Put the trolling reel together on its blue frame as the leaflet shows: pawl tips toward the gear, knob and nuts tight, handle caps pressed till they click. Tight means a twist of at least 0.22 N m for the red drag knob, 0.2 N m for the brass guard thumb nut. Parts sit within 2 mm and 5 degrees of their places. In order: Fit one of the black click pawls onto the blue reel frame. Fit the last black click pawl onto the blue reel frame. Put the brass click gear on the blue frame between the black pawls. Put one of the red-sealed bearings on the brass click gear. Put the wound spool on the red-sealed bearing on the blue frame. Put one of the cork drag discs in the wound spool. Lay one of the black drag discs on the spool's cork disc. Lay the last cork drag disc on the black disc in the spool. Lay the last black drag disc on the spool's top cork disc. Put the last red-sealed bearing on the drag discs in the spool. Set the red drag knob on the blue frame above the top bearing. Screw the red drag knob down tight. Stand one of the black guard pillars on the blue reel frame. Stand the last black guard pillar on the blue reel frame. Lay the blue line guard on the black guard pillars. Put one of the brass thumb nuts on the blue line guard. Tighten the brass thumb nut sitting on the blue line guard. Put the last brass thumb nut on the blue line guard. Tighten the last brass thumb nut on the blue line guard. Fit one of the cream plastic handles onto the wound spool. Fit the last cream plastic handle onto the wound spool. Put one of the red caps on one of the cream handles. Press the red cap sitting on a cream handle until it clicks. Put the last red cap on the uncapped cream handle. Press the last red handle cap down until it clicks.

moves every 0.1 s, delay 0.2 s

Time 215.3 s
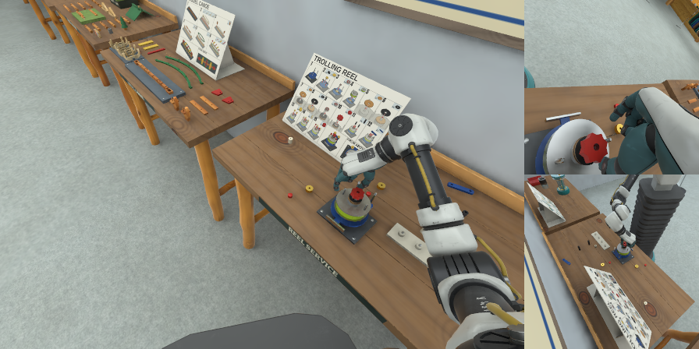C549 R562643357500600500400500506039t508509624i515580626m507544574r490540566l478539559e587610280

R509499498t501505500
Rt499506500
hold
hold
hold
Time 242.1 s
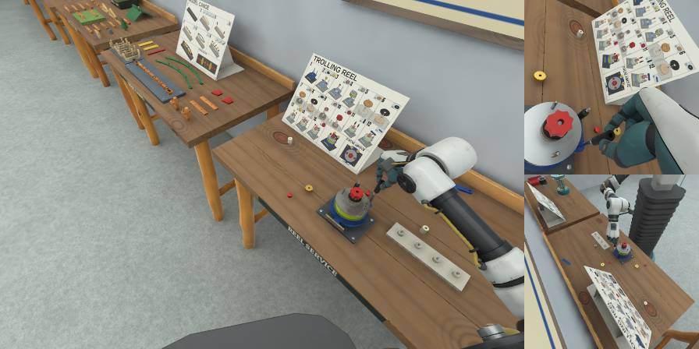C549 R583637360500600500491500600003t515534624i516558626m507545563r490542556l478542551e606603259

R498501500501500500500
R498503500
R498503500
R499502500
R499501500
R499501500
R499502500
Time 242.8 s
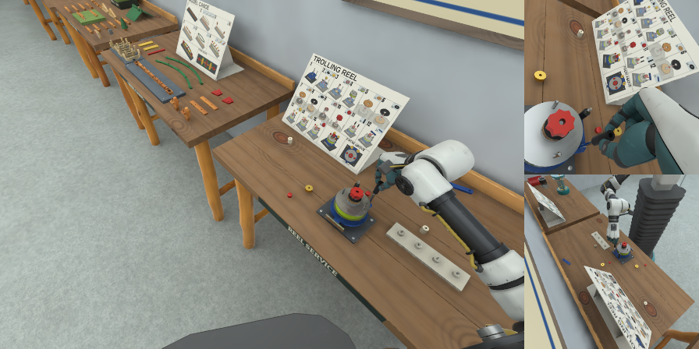C549 R583639360500600501491499600003t515534624i516558626m507545563r490542556l478542551e605604259

R499503500
R498504500
R498503500
R499502500
R499502500
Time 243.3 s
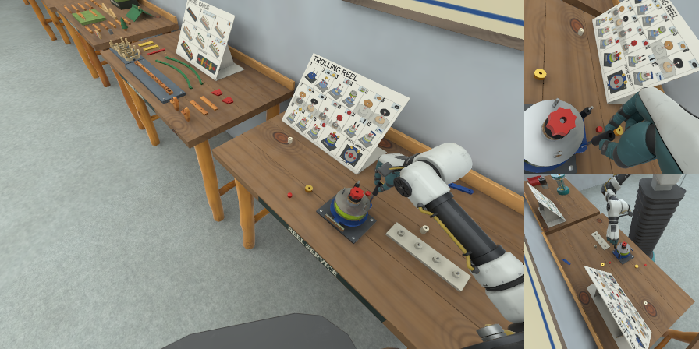C549 R583641360500600501491499600003t515534624i516558626m507545563r490542556l478542551e603606258

R499502499
R499502499
hold
hold
hold
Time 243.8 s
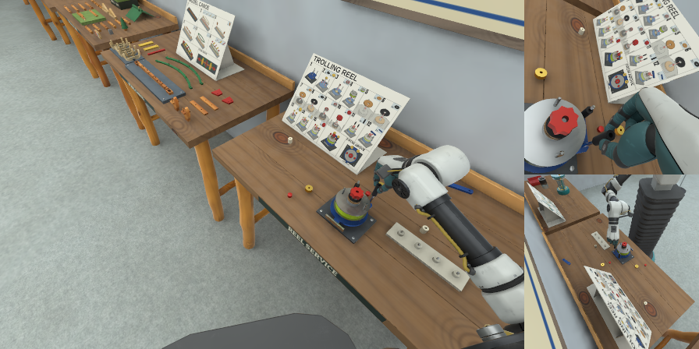C549 R583642361500600501490499600003t515534624i516558626m507545563r490542556l478542551e603607258

hold
hold
hold
R499506500
R499514500
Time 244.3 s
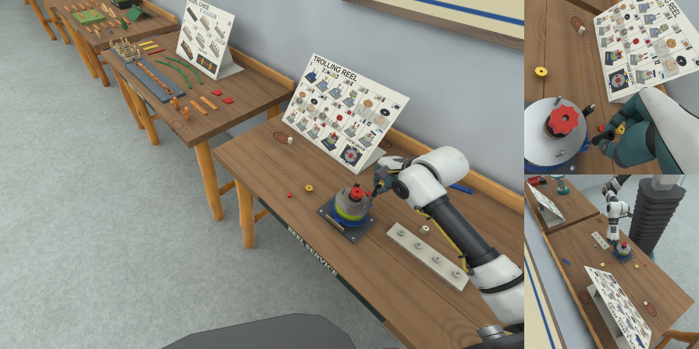C549 R583643360500600501491499600003t515534624i516558626m507545563r490542556l478542551e603607258

R499521500
R499523500
R498520499500500499500
R498514499
hold
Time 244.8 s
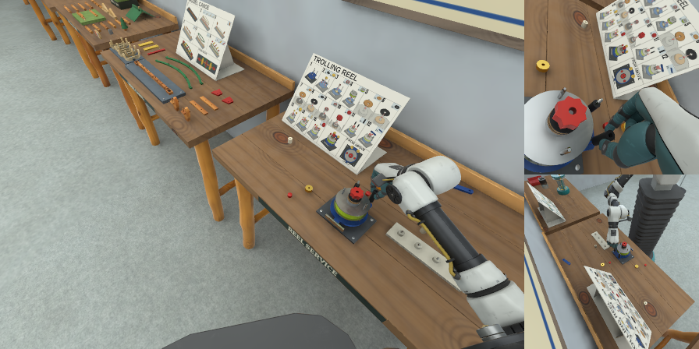C549 R583652360500600501491499600003t515534624i516558626m507545563r490542556l478542551e597613257

R499501500t503510497r500501499l500500499
R499499499
hold
hold
R499497500t501505499i501495499
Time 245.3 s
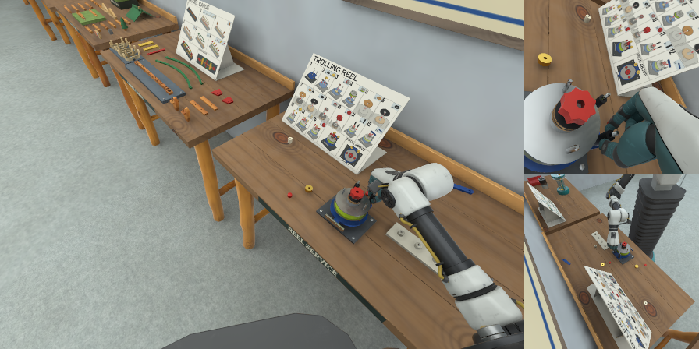C549 R583655360500600501491499600002t516534624i516558626m507545563r490543556l478542551e595615257

R499496500t500499500i500499500
R499494500t500498500i500502500
R499490500t500496500i499504500
R499479500t500495500i499507499m500500502r500499502l500499501
R499468500500499499500t500496500i499505499m500497504r500498506l500499503
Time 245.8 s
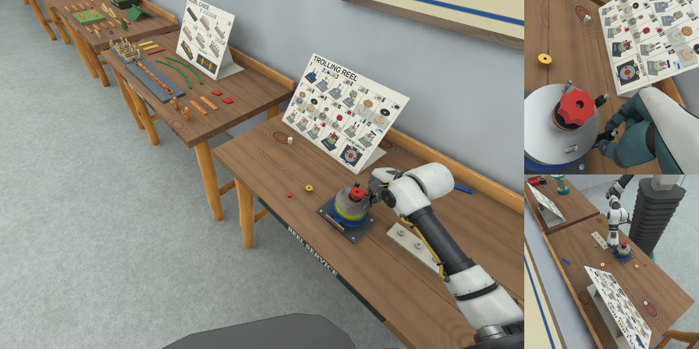C549 R583654360500600501491499600005t516532624i516560626m507545563r490543555l478542550e596614257

R501460501501493497500t500499500m500500505r500499504l501498506
R504457503501487494500m500500504r500497504
R509462507502484491500m500500502r500499505l500500502
R513471510502483491500i500499500m499501504l500500502
R517480513503483491500t499500500r500501503
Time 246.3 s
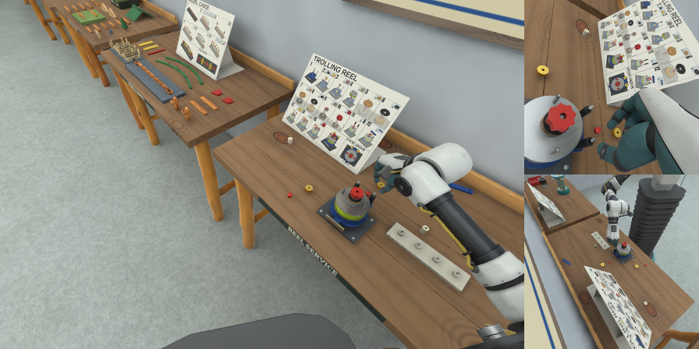C549 R584639361505600502482499598012t516529624i515566625m507544568r490541561l478539556e605604259

R520486514503483491500m500501503r500500502
R520493514504483492500m500500502r500500501l501500502
R520495514504483492500
R520496513505483492500m500500502
R521496513506483492500
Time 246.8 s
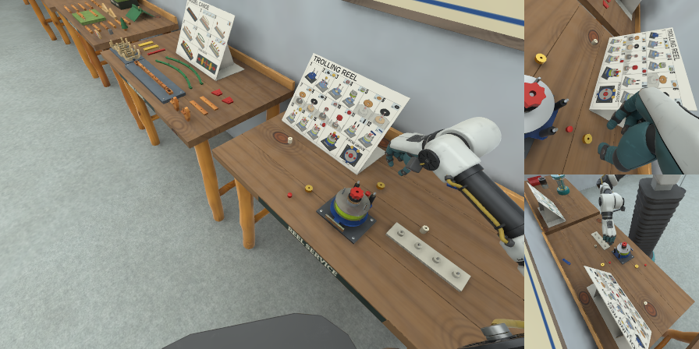C549 R594629368519597512450499587011t515529624i515565625m506544572r490540566l479539559e611593265

R521497513506483493500m500499501
R520497513506483493500
R521497513507483493500
R522497513507483494500
R524497514508483494500
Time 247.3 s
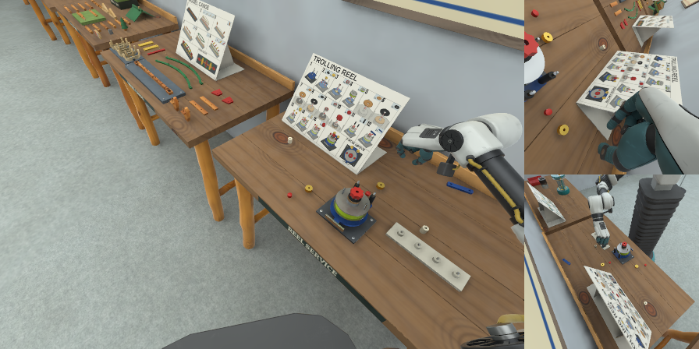C549 R606628376526592529427499568011t515529624i515565625m506543574r490540566l479539559e611590269

R525497515508483494500
R527498516508484495500
R527499516507485496500
R521503513506488497500
R513505509504492498500
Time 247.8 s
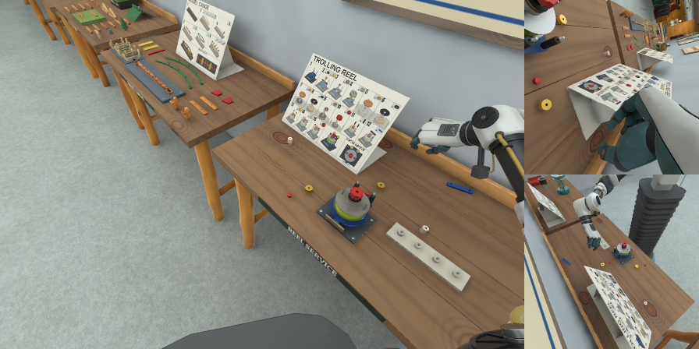C549 R618627384523586546411499546011t515529624i515565625m506543574r490540566l479539559e608590277

R506503504502496498500
hold
hold
hold
R499498498
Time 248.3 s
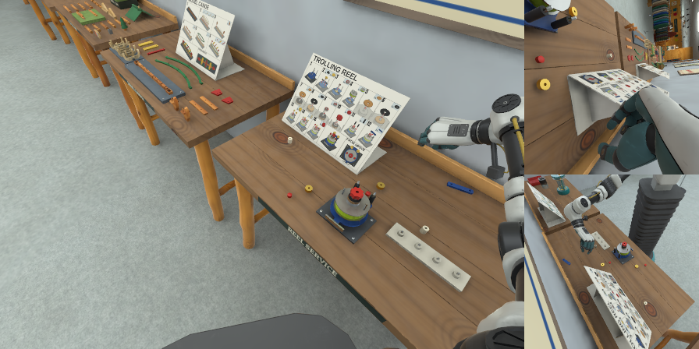C549 R625629389519582554406500534011t515529624i515565625m506543574r490540566l479539559e602588286

hold
hold
R498498497
hold
hold
hold
